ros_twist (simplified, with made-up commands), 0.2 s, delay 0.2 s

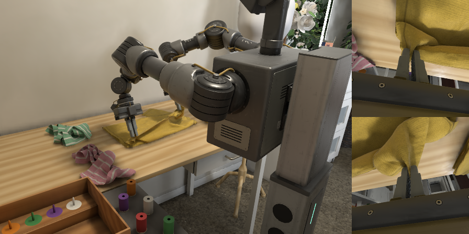R 524 -148 888, -48 9 -87, -17 -99 0, 4. L 532 134 840, -46 8 -89, -18 -98 0, 6. Base. Camera -342 852 1392, 61 -69 -39, -74 -68 4

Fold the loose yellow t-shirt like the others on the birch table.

right_twist: {linear: {x: -0.002, y: -0.001, z: -0.002}, angular: {x: 0.00, y: 0.05, z: 0.00}}
right_gripper: {position: 0.002}
left_twist: {linear: {x: 0.000, y: 0.000, z: 0.000}, angular: {x: 0.00, y: 0.00, z: 0.00}}
left_gripper: {position: 0.007}
cmd_vel: {linear: {x: 0.000, y: 0.000}, angular: {z: 0.00}}
